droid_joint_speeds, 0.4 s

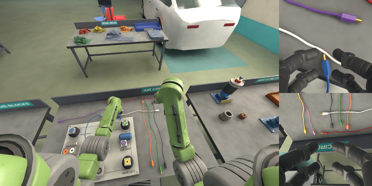R joints -19 -38 86 88 41 -141 -24, 468 -123 384, 47 -7 -88, 1 100 -8, 19, tips 18 -18 147, 18 18 147, -18 17 147, -18 -17 147. L joints -1 -14 65 29 15 -80 148, 540 221 57, 21 12 -97, 52 -85 0, 19, tips 18 18 146, 18 -17 147, -18 -18 147, -18 18 146. Torso joints 827. Base. Camera 108 3 888, 63 2 -78, 3 -100 0

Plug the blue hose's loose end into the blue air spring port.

[0.00, 0.00, 0.00, 0.00, 0.00, 0.00, 0.00, 0.84, 0.000, 0.000, 0.000, 0.000, 0.000, 0.000, 0.000, 0.000, 0.000, 0.000, 0.000, 0.000, -0.04, 0.18, -0.26, -0.13, -0.14, 0.20, 0.24, 0.85, 0.000, 0.000, 0.000, 0.000, 0.000, 0.000, 0.000, 0.000, 0.000, 0.000, 0.000, 0.000, 0.000, 0.000, 0.000, 0.000]
